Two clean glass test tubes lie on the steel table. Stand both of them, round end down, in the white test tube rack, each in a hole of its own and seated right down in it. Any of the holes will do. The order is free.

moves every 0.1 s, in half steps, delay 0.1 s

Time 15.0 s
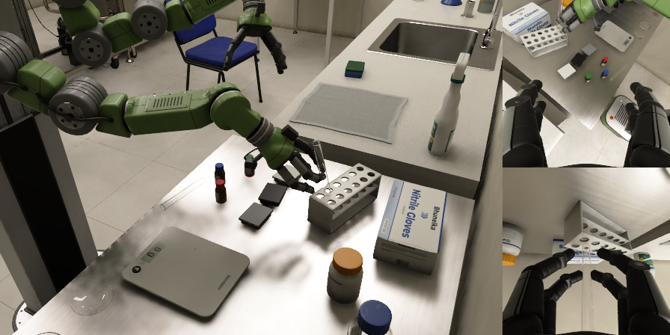C535 R535640440574567495511495599033t518476647i518524647m482513643r482488643e412598448 L502607520500574433402487485126t518574647i518426647m482426647r482574647e429584549

R494526498
R496520498500500504500
hold
hold
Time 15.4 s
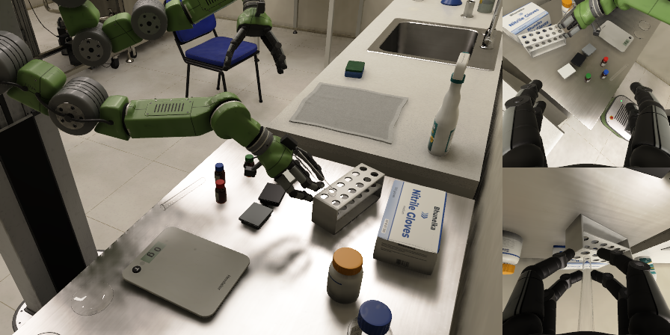C535 R535644440574568495511495599032t518476647i518524647m482513643r482488643e412598448 L502607520500574433402487485126t518574647i518426647m482426647r482574647e429584549

hold
hold
R494492500
R492478500502502500500
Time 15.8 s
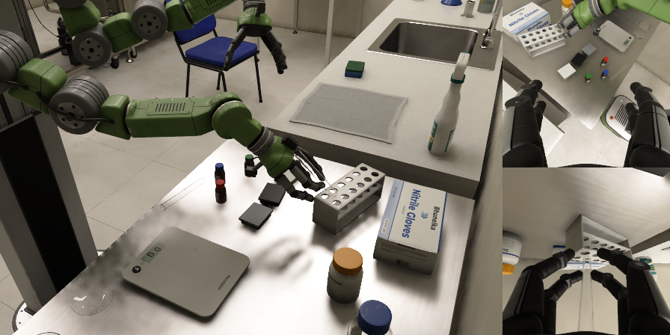C535 R535644440573568495511495599032t518476647i518524647m482513643r482488643e412598448 L502607520500574433402487485126t518574647i518426647m482426647r482574647e429584549

R488454500504504500500
R484440496510508500500
R488450492524518498500
R492474486538528499500
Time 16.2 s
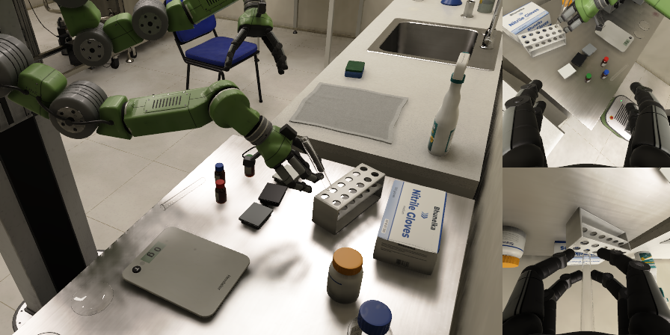C535 R534637439573568495515491599032t518476647i518524647m482513644r482488643e411600448 L503607520500574433402487485126t518574647i518426647m482426647r482574647e429584549

R494488482542534499500
R496492482544536499500
R496496484544534499500
R496494484542534499500
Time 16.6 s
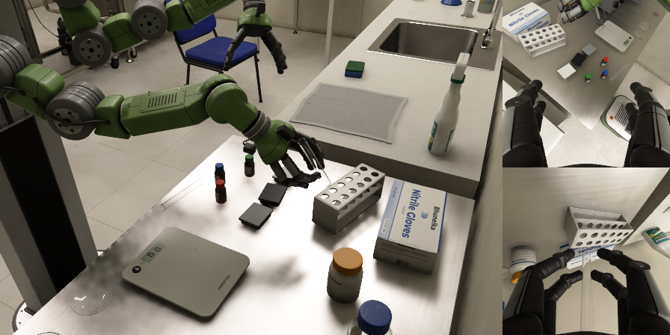C535 R533633436573569499537463585032t518476647i518524647m482513643r482488643e411599445 L502607520500574433402487485126t518574647i518426647m482426647r482574647e429584549

R494494484542534499500
R494494482544534497500
R494496482544534497500
R494496484544534499500
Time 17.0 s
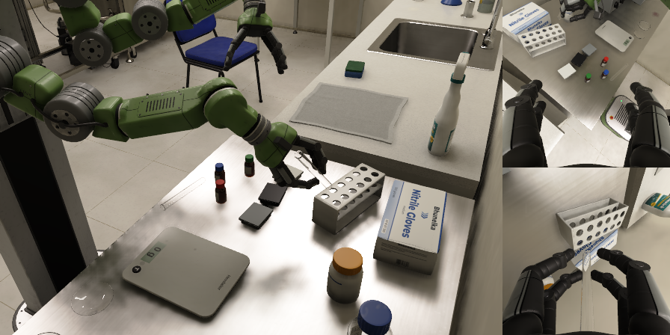C535 R533633433573568502555439556033t518476647i518524647m482513643r482488643e411599442 L503607520500574433402487485126t518574647i518426647m482426647r482574647e429584549

R494496484542534499500
R494496482542534499500
R494496484544534499500
R496494484544534497500
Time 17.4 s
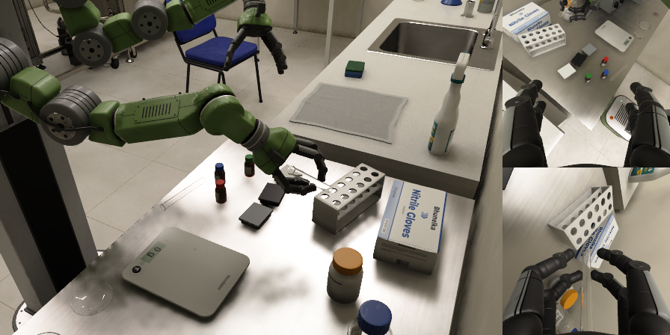C535 R533632429574567505565426518033t518476647i518524647m482513643r482488643e410599440 L503607520500574433402487485126t518574647i518426647m482426647r482574647e429584549

R494494484542534497500
R494496484542534499500
R494496484544534499500
R494494484544534499500
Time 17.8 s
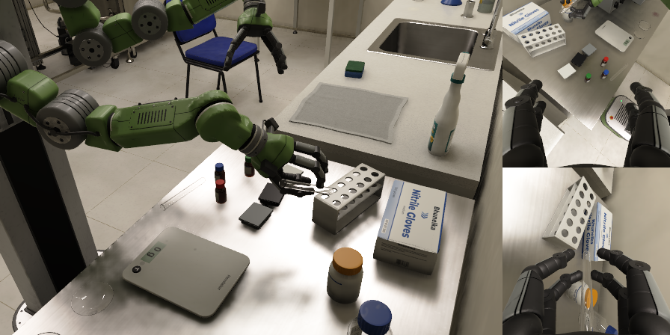C535 R533631426577564507563427476033t518476647i518524647m482513643r482488643e409600438 L502607520500574433402487485126t518574647i518426647m482426647r482574647e429584549

R494496484542534499500
R496496482542534497500
R496494484542534497500
R494494484544534499500
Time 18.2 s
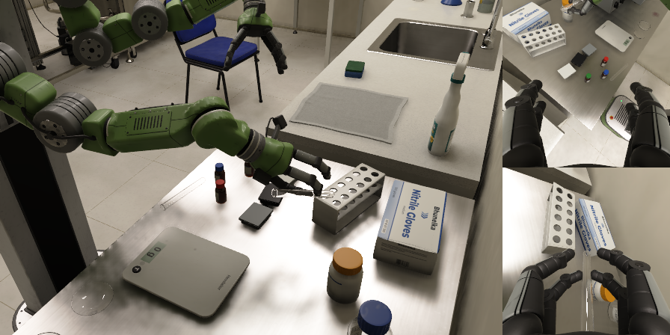C535 R533631422579561507551441438032t518476647i518524647m482513643r482488643e408601436 L503607520500574433402487485126t518574647i518426647m482426647r482574647e429584549

R494496484544534499500
R494496484542534499500
R494496484542534499500
R496496486542534499500
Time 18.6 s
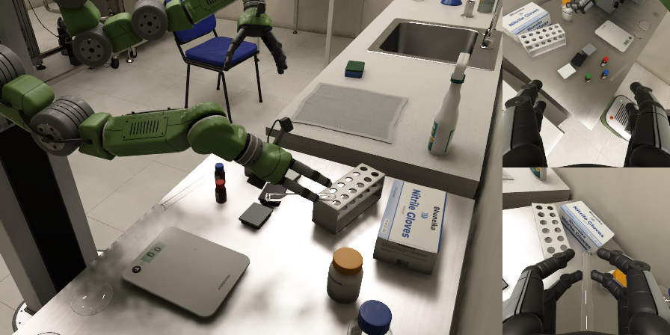C535 R533630419581559506531466411032t518476647i518524647m482513643r482488643e407602435 L503607520500574433402487485126t518574647i518426647m482426647r482574647e429584549

R496496488538530499500
R494496488530526498500
R494500492522520498500
R496506496516512498500
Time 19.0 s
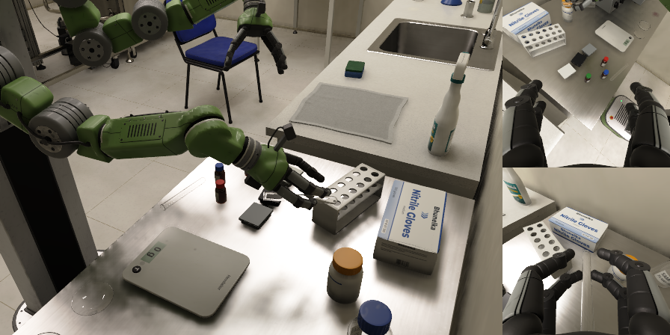C535 R532630416582557503509493401032t518476647i518524647m482513643r482488643e406603434 L503607520500574433402487485126t518574647i518426647m482426647r482574647e429584549

R496508498
R496504498502502500500
R496502498
hold
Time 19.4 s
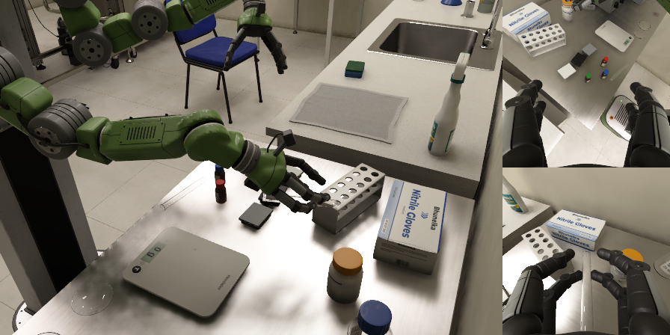C535 R532631415583556503503500400032t518476647i518524647m482513644r482488643e406604434 L503607520500574433402487485126t518574647i518426647m482426647r482574647e429584549

hold
hold
R496500500 L496502500
R496512500e502506498 L496514500e504516500
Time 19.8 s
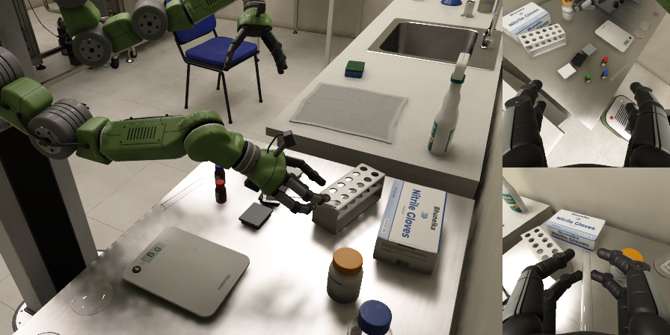C535 R532632415583556503503500400032t518476647i518524647m482513644r482488643e406604434 L503607520500574433402487485126t518574647i518426647m482426647r482574647e429584549

R496528500e502524498 L496528498e504532500
R496544500e502536498 L496542498e504544500
R496552500e502538498 L498552498e502548500
R496546500e502536498 L498546500e502544500
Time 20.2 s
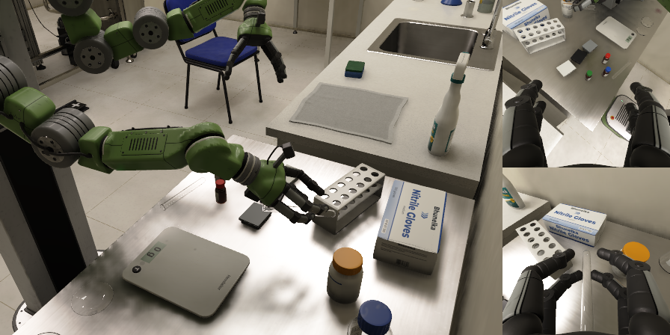C535 R532639415583556503503500400032t518476647i518524647m482513644r482488643e406609434 L502615520500574433402487485126t518574647i518426647m482426647r482574647e429590549

R496538500e502534498 L496536500e504540500
R496532500e504534498 L496532500e504538500
R496532500e504534498 L496534500e504538500
R496536500e504536498 L496536498e504540500
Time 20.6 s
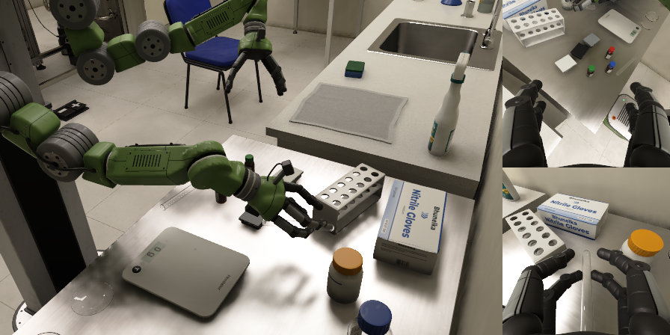C535 R532649415583556503503500400032t518476647i518524647m482513644r482488643e406618434 L502624520500574433402487485126t518574647i518426647m482426647r482574647e429599549

R496538500e504536498 L496536498e504540500
R496532500e504534498 L496530498e504536500
R496516500e504526498 L496516500e504524500
L496504500
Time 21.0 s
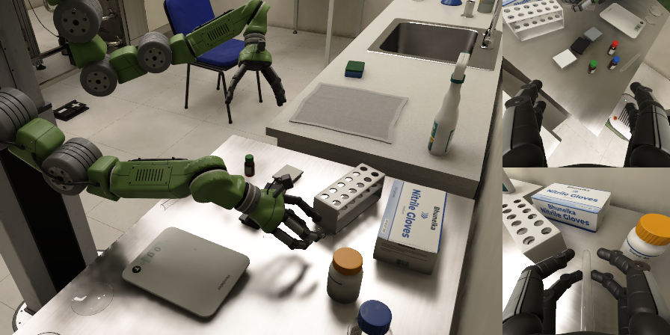C535 R532656415583556503503500400032t518476647i518524647m482513644r482488643e406626434 L502632520500574433402487485126t518574647i518426647m482426647r482574647e429608549

hold
hold
hold
R498500498
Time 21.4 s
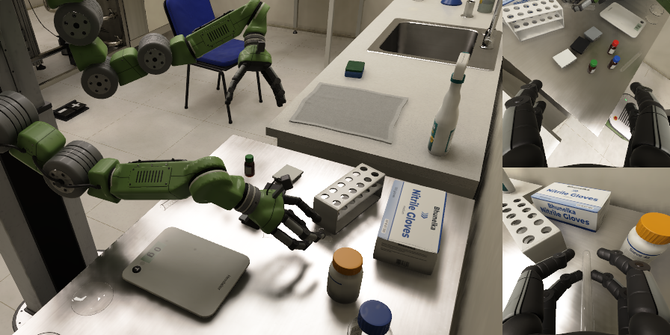C535 R532656415583556503503500400032t518476647i518524647m482513644r482488643e406628434 L502632520500574433402487485126t518574647i518426647m482426647r482574647e429609549

R498506498
R498520498
R498528498
R498524500500500498500
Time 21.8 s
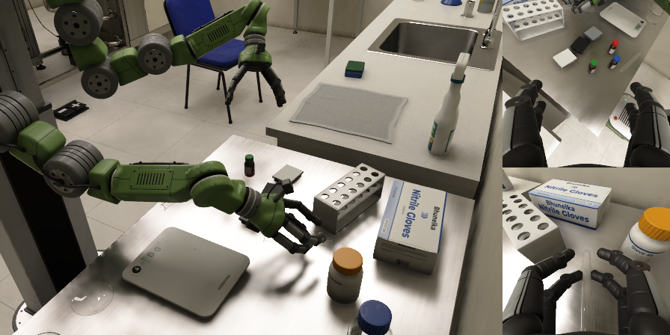C535 R533660415582557503503500400032t518476647i518524647m482513644r482488643e406628434 L502632520500574433402487485126t518574647i518426647m482426647r482574647e429609549

R498518500
R496514500
R496508500
R496504500
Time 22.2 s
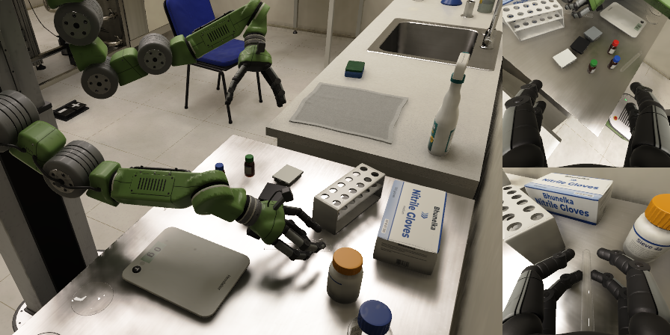C535 R533664415583556503503500400032t518476647i518524647m482513644r482488643e406628434 L502632520500574433402487485126t518574647i518426647m482426647r482574647e429609549

R498500500
hold
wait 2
Rm500511499r500489499
Rm500509498r500491498
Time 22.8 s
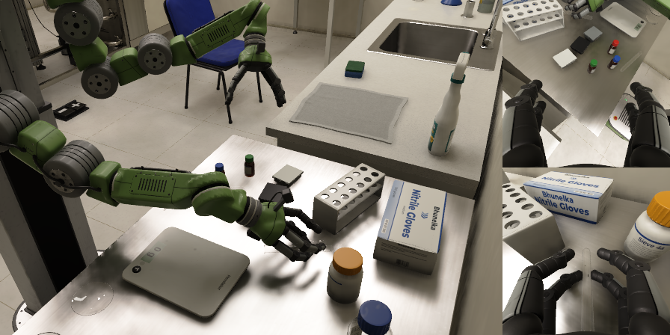C535 R533664415583556503503500400032t518476647i518524647m482513644r482488643e406628434 L502632520500574433402487485126t518574647i518426647m482426647r482574647e429609549

Rm500509497r500491497
Rm500511501r500489501
Rm500506504r500494504
Rm500501504r500499504
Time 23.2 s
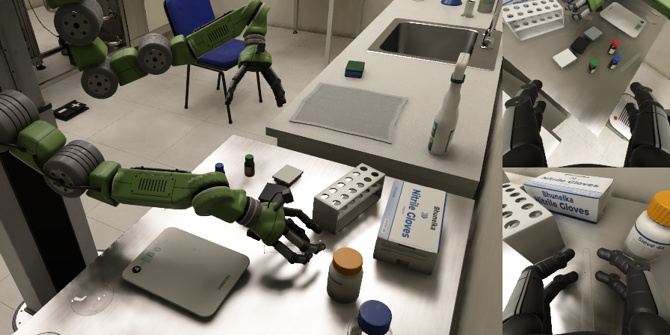C535 R533664415583556503503500400032t518476647i518524647m482523641r482478641e406628434 L502632520500574433402487485126t518574647i518426647m482426647r482574647e429609549

Rm500498504r500501504
Rm500495503r500502502
Rm500494503
R496502500
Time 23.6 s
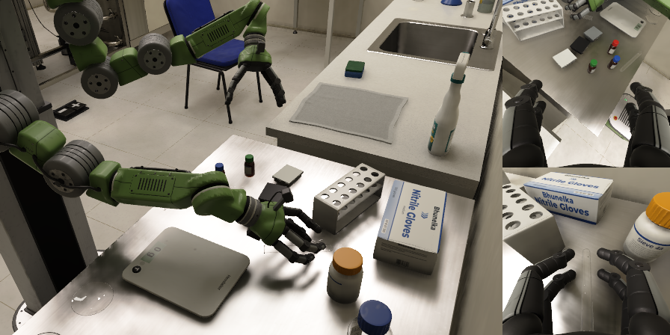C535 R533664415583556503503500400033t518476647i518524647m482525647r482475646e406628434 L502632520500574433402487485126t518574647i518426647m482426647r482574647e429609549

hold
Rm500499499
R496502502t500499500i500501500m500504498r500499500 L498498496t500497500i500503500m500503500r500497500
R496488502t500493500i500507500m500511498r500493501 L500498482500494500500t500492500i500509500m500509500r500491500
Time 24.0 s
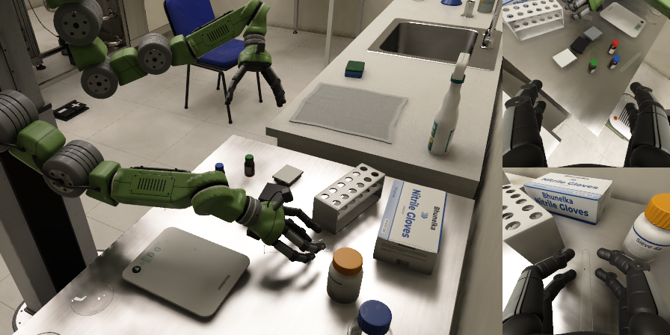C535 R533664415583556502503500400033t518476647i518524647m482522648r482476646e406628434 L502632520500574433402487485126t518574647i518426647m482426647r482574647e429609549

R494470500m500512498r500493500e502498500 L501498462502488500500t500488500i500512500m500512500r500488500e496528484
R482446498500496502500m500508499 L501502436504480498500t500489500i500511500m500511500r500489500e490542472
R460438497500494504500m500502500 L503504418504474498500t500492500i500511500m500511500r500489500e486544464
R426452495500488508500 L503506412504472498500t500494500i500511500m500511500r500489500e487542462
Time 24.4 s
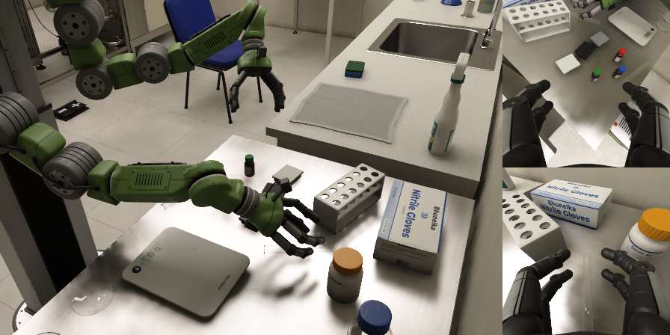C535 R531656415582557504505500400046t518469647i518531647m482533646r482469647e405629434 L504633510508575435404488474106t518561647i518439647m482439647r482561647e428614545

R396472495498484512500 L505506412504472498500t500495500i500511500m500511500r500489500
R382482496496480516500 L505508410504472500500t500495500i500511500m500511500r500489500
R380484496496480516500 L505506412504470500500t500493500i500511500m500511500r500489500
R382484496498480516500 L507506412504470498500t500492500i500511500m500511500r500489500
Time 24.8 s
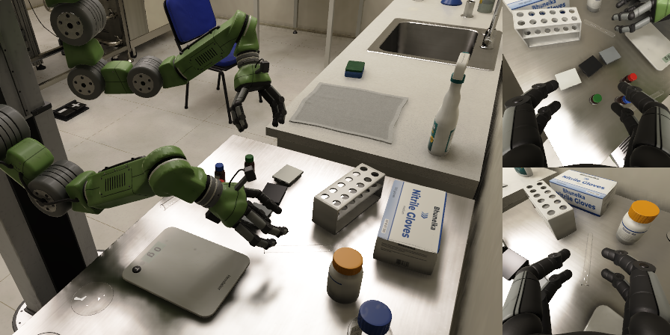C535 R508650414576564512517498401046t518469647i518531647m482532646r482469646e396639432 L506635490521578441412489454086t518554647i518452647m482452647r482548647e425621537

R382486496498480516500 L507508412504472498500t500491500i500512500m500512500r500488500
R382486496498480518500 L507508412504472498500t500491500i500512500m500512500r500489500
R382486496498478518500 L507506412504470498500t500491500i500505500m500505500r500495500
R382486496498478516500e474514482 L505506412502472498500t500492500i500505500m500505500r500495500
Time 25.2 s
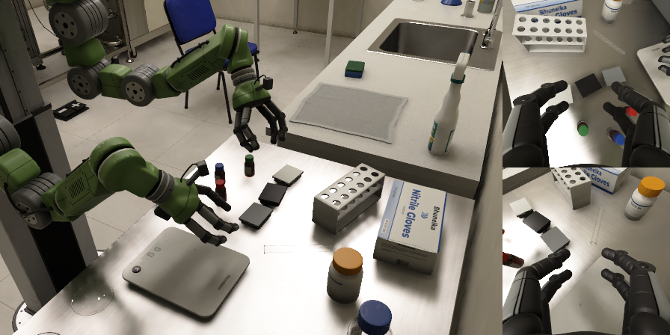C535 R483647413566572520530498405046t518469647i518531647m482532646r482469646e386646430 L509637471534580450424491435062t518543647i518465647m482465647r482535647e424623527

R384486496498480516500e474512482 L505508410502472498500t500490500
R398488497498482516500e478502484 L507508412504470498500t500491498i500516496m500516496r500484496
R414488497498484514500 L509506412504470498500t500498500i500501500m500501500r500499500
R434496497498488512500 L507508412504472498500t500497500i500502500m500502500r500498500
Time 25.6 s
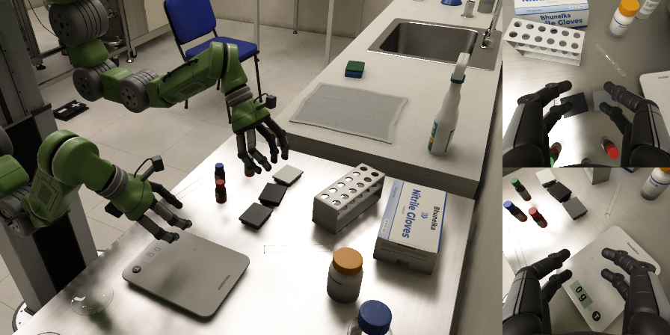C535 R459645412556579526543499410046t518469647i518531647m482532646r482469646e379649427 L512639452544580460440494420042t518532646i518474645m482474645r482526645e425622516

R454498499498492508500 L507508412504472498500t500500501i500493502m500493502r500507502
R476498502 L509508412504472498500
L509508412504472500500i500497500m500497500r500503500
R498500502502498502500 L509508412504470500500
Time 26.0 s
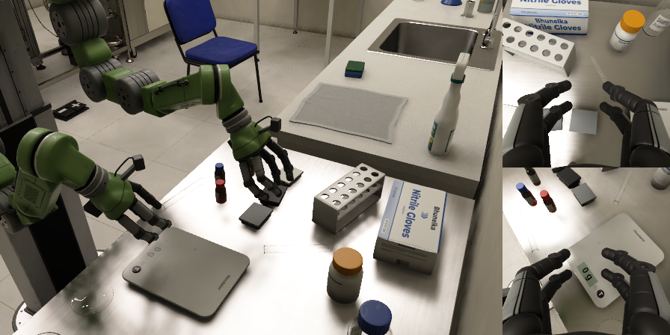C535 R451644412551581527547500412046t518469647i518531647m482532646r482469646e374647427 L514641433552581473458497409046t518532647i518469647m482469647r482531647e428616501

L509510416504472498500
L505516430504476498500
L503522448502482498500
L500524472500490500500
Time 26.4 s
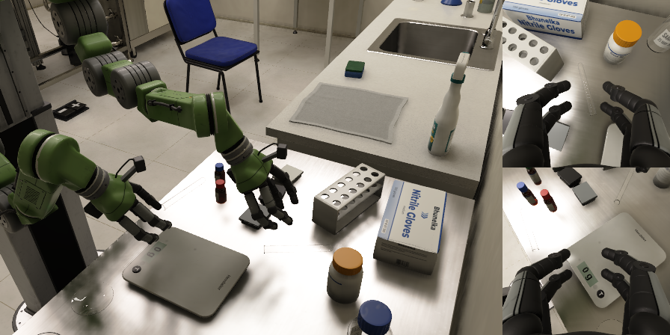C535 R451645412550582528548501412046t518469647i518531647m482532646r482469646e374646427 L517644415556582487477500403047t518532647i518469647m482469647r482531647e432603485

L500524494500496500500
L500518504
hold
L498502504
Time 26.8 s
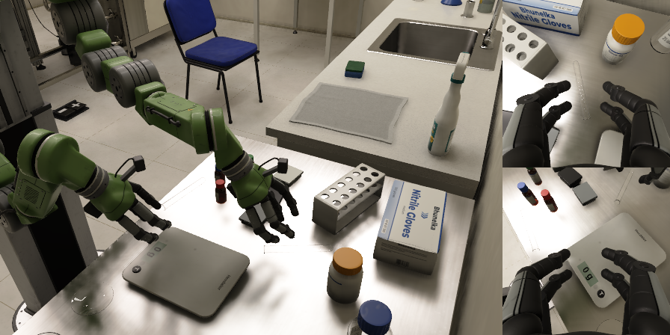C535 R451645412550582528548501412046t518469647i518531647m482532646r482469646e374646427 L517649413556582489480501402047t518532647i518469647m482469647r482531647e433600480

hold
hold
hold
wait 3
R500498504 L496496506
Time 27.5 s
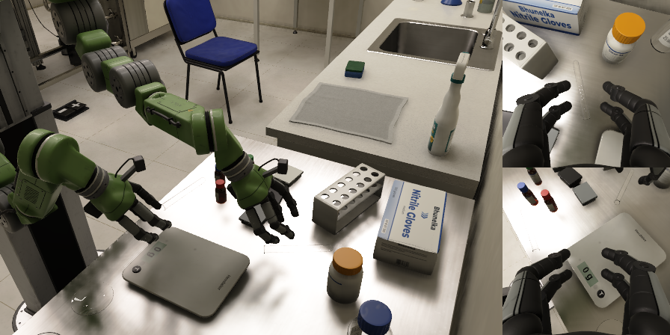C535 R451645412550582528548501412046t518469647i518531647m482532646r482469646e374646427 L517649413556582489479500402047t518532647i518469647m482469647r482531647e433600480

L496496508
R500496504
hold
hold
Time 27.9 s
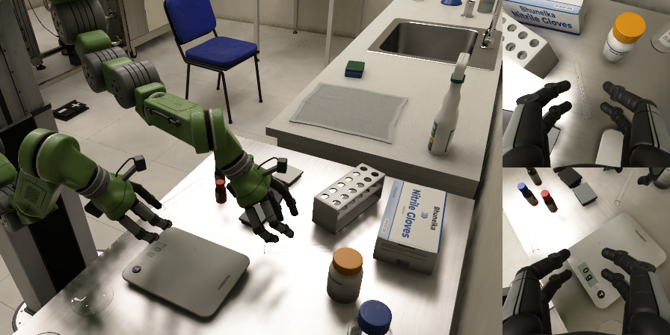C535 R451645412550582528548501412046t518469647i518531647m482532646r482469646e374646427 L517649413556582489479500402047t518532647i518469647m482469647r482531647e433601481

L500518504500502500500t500498500i500502500m500502500r500498500
L502538504498504500500t500492500i500507500m500507500r500493500
L502548506t500487500i500512500m500512500r500488500
L500550506500502500500t500488500i500512500m500512500r500488500
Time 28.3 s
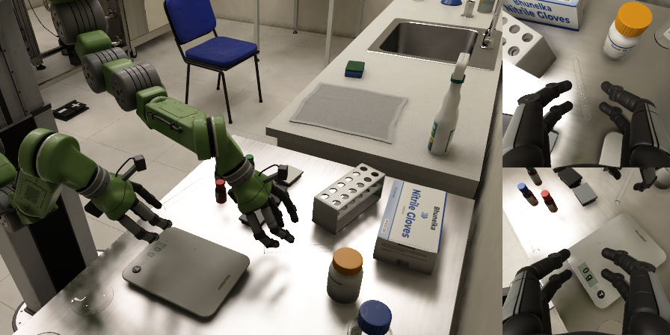C535 R451645412550582528548501412046t518469647i518531647m482532646r482469646e374646427 L517654413556582487478500402039t518527647i518472647m482472647r482528647e433603481

R498498504 L500542504500502500500t500495498i500507498m500507498r500493498
L498532504t500482493i500525490m500525490r500475490
L498520504t500499500i500501500m500501500r500499500
L498512504t500489497i500515495m500515495r500485495
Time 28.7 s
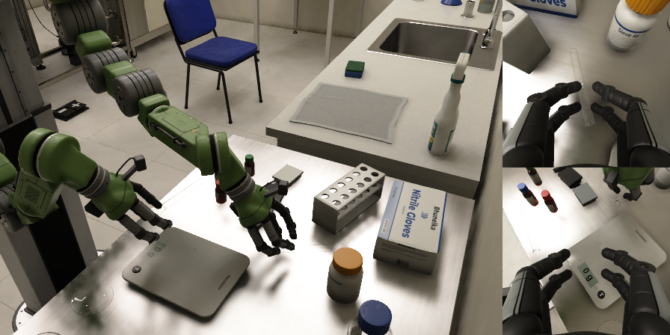C535 R451645412550582528548501412046t518469647i518531647m482532646r482469646e374646427 L518663414556582487477500403005t518511643i518490642m482489643r482511643e433607482

L498508504t500497499i500504499m500509497r500492497
L498508504t500505502i500493503m500494503r500506503
Lm500492504r500508505
Lm500492504r500509505
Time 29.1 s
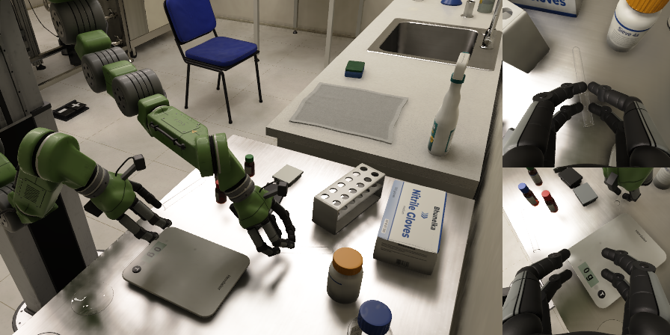C535 R451644412550582528548501412046t518469647i518531647m482532646r482469646e374646427 L518663413556582486477499403005t518512645i518490644m482487644r482513644e433607481

Lm500494503r500506503
Lm500497501
Lt500508500i500492500m500509499r500491499
Lm500521491r500479491
hold
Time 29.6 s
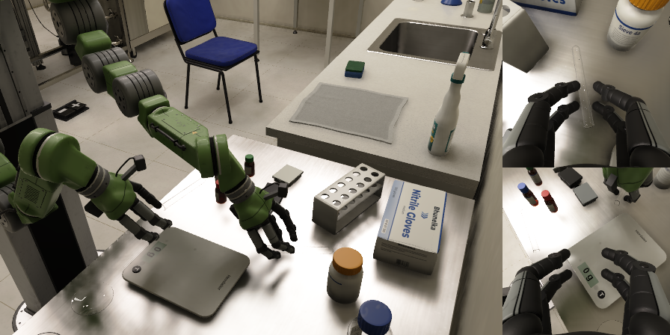C535 R451645412550582528548501412046t518469647i518531647m482532646r482469646e374646427 L518664413556582486477500403020t518518647i518482646m482483647r482518648e433607481

Lr500484492
Lr499485493
Lr499485494
Lr499485494
Lm501516493r499485494
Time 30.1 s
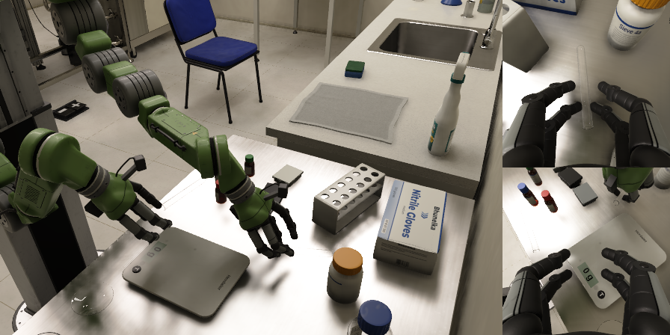C535 R451645412550582528548501412046t518469647i518531647m482532646r482469646e374646427 L518664413556582487477500403033t518525646i518476646m482487646r482514646e433607481

Lm501516493r499485494
Lm501516493r499485494
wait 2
L498490504
L498476504
L500452504
L502434508504504498500
L514426520518518494500
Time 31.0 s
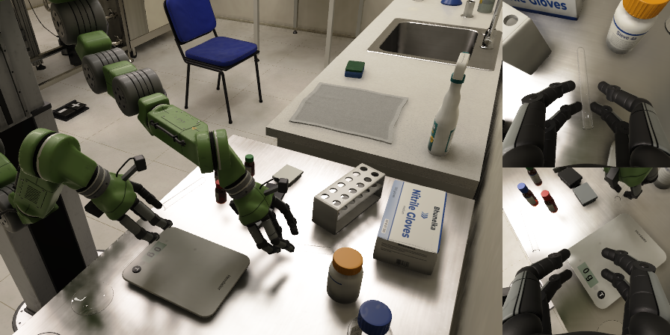C535 R451645412550582528548501412046t518469647i518531647m482532646r482469646e374646427 L518660414556582487477500403033t518525646i518476646m482487646r482514646e433606482

L528428532532532490500
L533442538542540489500
L533458540546542489500
L531466538546544489500
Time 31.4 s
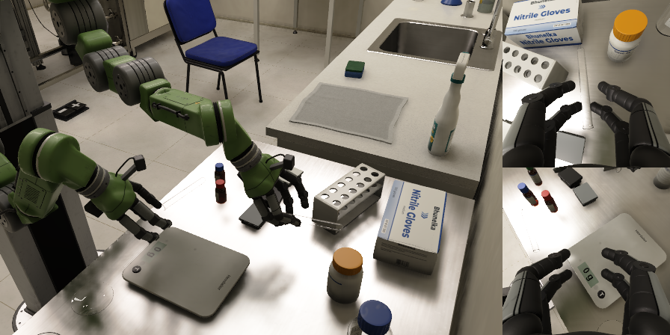C535 R451645412550582528548501412046t518469647i518531647m482532646r482469646e374646427 L523645419558581492458522412033t518525646i518476646m482487646r482514646e435599482

L529464538546544491500
L526462536546542491500
L524464536548542491500
L522466534548544493500
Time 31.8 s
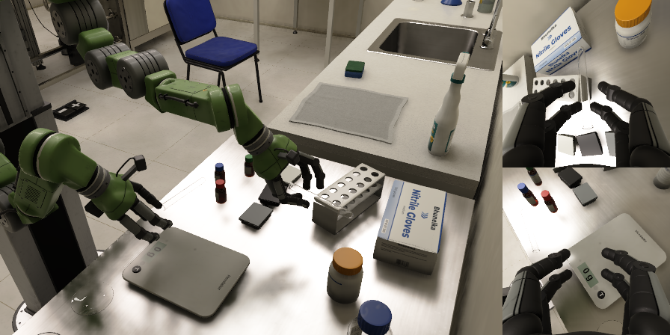C535 R451645412550582528548501412046t518469647i518531647m482532646r482469646e374646427 L530638427563578501436552444033t518525646i518476646m482487646r482514646e437595483

L522466532548544495500
L522466532550542495500
L520466532550542495500
L518470530548542497500e506502504
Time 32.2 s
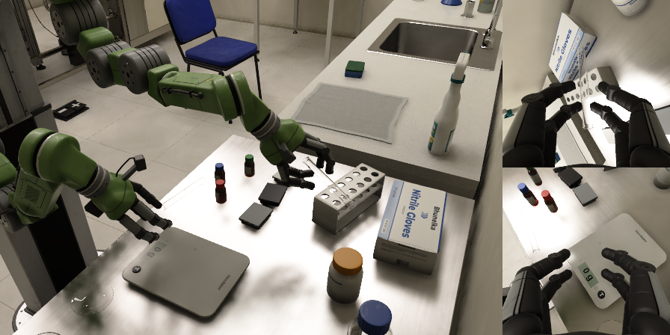C535 R451645412550582528548501412046t518469647i518531647m482532646r482469646e374646427 L535630434567574508427568490033t518525646i518476646m482487646r482514646e439593485

L518470528548542497500
L518472528550542497500
L520474528550542497500
L520476526550540499500
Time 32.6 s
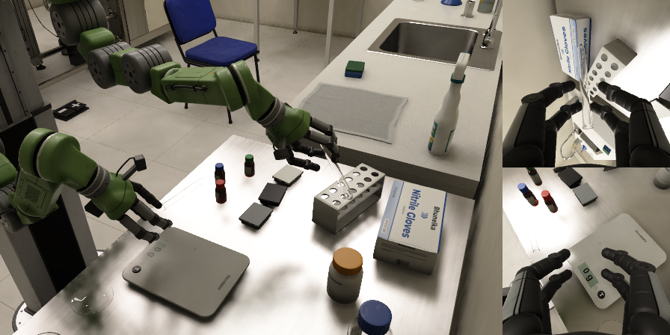C535 R451645412550582528548501412046t518469647i518531647m482532646r482469646e374646427 L540624440572569512433564538033t518525646i518476646m482487646r482514646e440594486

L520478526550540499500
L522482528550540499500
L524486530552540499500
L526488530552540501500
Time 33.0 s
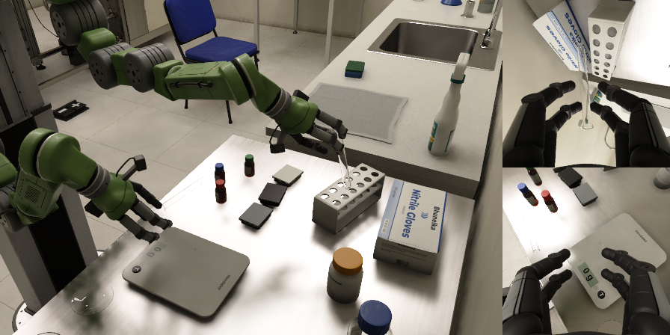C535 R451645412550582528548501412046t518469647i518531647m482532646r482469646e374646427 L545619446576563514451542577033t518525646i518476646m482487646r482514646e441594488

L528490530550540501500
L528494528544536501500
L524502526538530501500
L514514518526520500500
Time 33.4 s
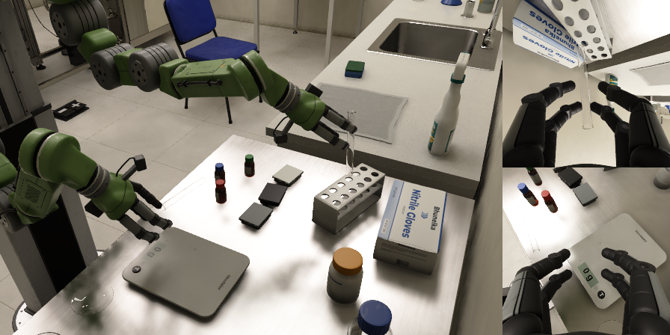C535 R451645412550582528548501412046t518469647i518531647m482532646r482469646e374646427 L551617452580559514477508597033t518525646i518476646m482487646r482514646e443595492

L506524512514510500500
L502518508
L498510504
L498502502500502498500
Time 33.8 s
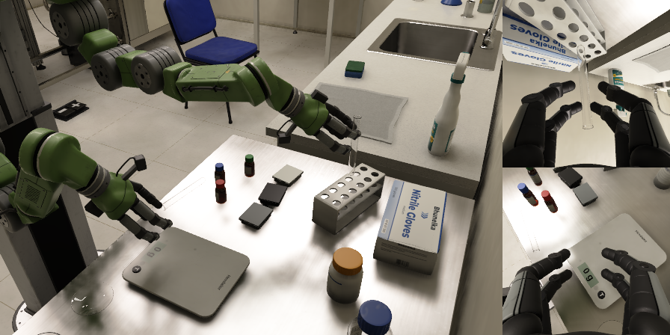C535 R451645412550582528548501412046t518469647i518531647m482532646r482469646e374646427 L554621454580558514486495599033t518525646i518476646m482487646r482514646e443598493

hold
hold
hold
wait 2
L496498502
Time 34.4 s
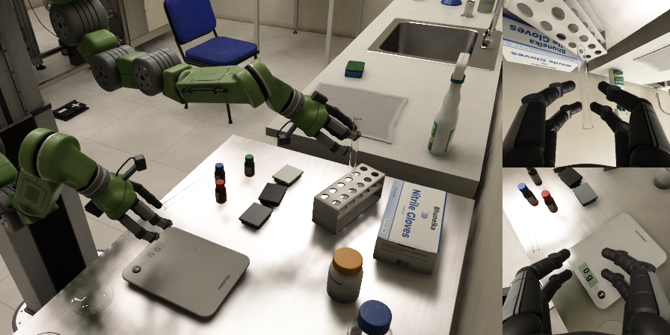C535 R451645412550582528548501412046t518469647i518531647m482532646r482469646e374646427 L554622454581557513487495599033t518525646i518476646m482487646r482514646e443599494

L496500500
hold
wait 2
L498498504502502502500
L498500504506504504500
